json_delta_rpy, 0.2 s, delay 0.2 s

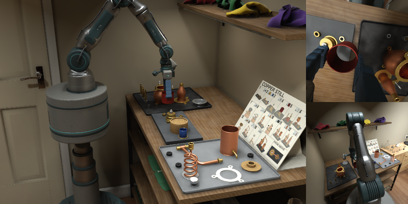R 510 -79 132, 2 1 -100, 15 99 1, 71. Base. Camera -51 -1941 825, 23 90 -36, 97 -25 -2

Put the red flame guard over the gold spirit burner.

{"arm": {"position": {"x": -3.4, "y": -28.0, "z": -9.3}, "rotation": {"roll": -0.2, "pitch": -0.3, "yaw": 2.0}, "grip": 0.71}}
